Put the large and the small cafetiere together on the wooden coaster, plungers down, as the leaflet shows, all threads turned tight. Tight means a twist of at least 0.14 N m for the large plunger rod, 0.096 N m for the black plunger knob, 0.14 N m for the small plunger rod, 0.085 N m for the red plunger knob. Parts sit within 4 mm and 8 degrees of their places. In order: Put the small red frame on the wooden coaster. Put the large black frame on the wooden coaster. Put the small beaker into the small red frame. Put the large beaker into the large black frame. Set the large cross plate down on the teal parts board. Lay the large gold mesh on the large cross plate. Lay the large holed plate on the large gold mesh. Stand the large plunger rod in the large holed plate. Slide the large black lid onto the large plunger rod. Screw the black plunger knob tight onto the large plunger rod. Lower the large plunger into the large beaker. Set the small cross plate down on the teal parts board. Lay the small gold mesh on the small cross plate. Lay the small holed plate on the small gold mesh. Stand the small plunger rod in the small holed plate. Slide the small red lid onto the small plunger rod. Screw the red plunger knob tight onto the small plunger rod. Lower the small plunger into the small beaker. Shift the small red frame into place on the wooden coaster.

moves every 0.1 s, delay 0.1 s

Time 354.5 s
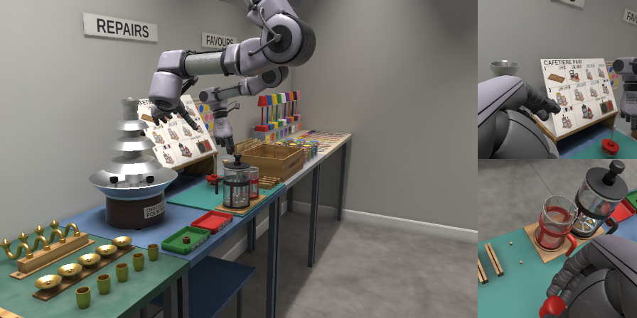C513 R490581659515593534517531407017t514531624i522562625m505563625r488543556l472540551e530501614 L457535540538568563568525431096t515510624i526397625m505396625r484396621l461399604e522484458

R479497499484471500500
R475495495483472501500
R472493491482472502500
R471491490482473502500
R482494493488484501500
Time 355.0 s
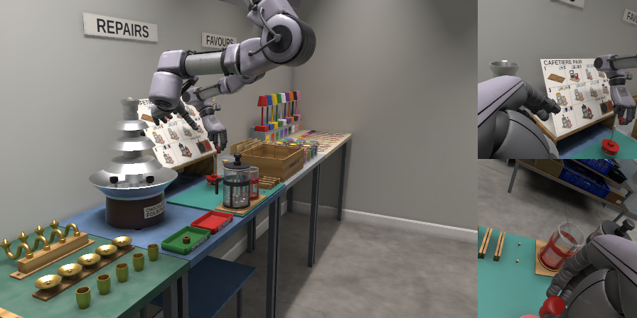C513 R477579656501600507564505424017t514531624i522562625m505563625r488543556l472540551e510498618 L457535540538568563568525431096t515510624i526397625m505396625r484396621l461399604e522484458

R494498497
R501500500500499500500
hold
R500500500
R500501500
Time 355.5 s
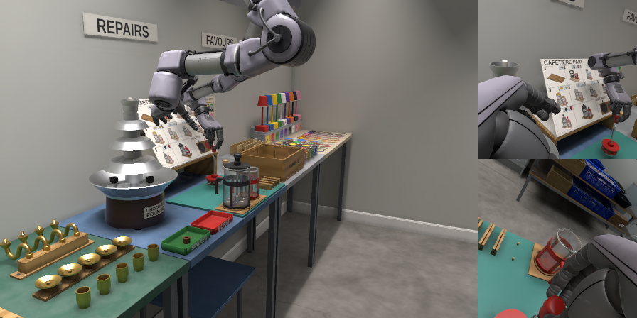C513 R474578655500600500572500430017t514531624i522562625m505563625r488543556l472540551e503496618 L457535540538568563568525431096t515510624i526397625m505396625r484396621l461399604e522484458

R500505501501501499500
R499509501501500498500
R500508501501500499500
R500506500
R501506500
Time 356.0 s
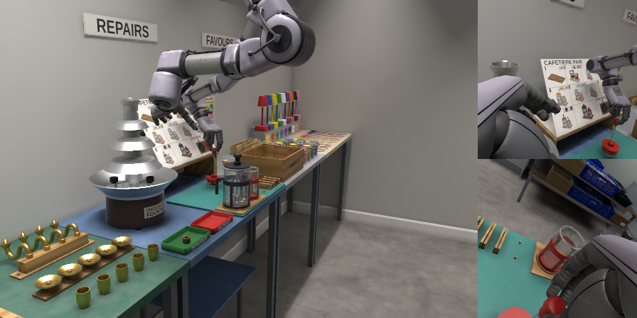C513 R474581655502600501571500430017t514531624i522562625m505563625r488543556l472540551e500495619 L456535540538568563568525431096t515510624i526397625m505396625r484396621l461399604e522484458

R499505500
R499502500
hold
hold
Rt503524492i499488496m500489495r500499501l500500501
R500501500500502500500t505537483i498481492m500482491
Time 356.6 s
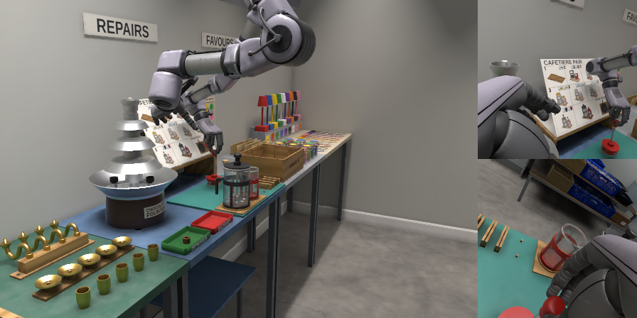C513 R474583655502600502571500430017t514531624i522562625m505563625r488543556l472540551e498495619 L457535540538568563568525431096t515510624i526397625m505396625r484396621l461399604e522484458

R501503499500510500500t506540480i498479491m500480490
R502505499500522500500t506541479i498478490m500479489l500500499
R502505498500536500500t507540479r500501499
R503505498500546500500
R503505498500551500500m500479490
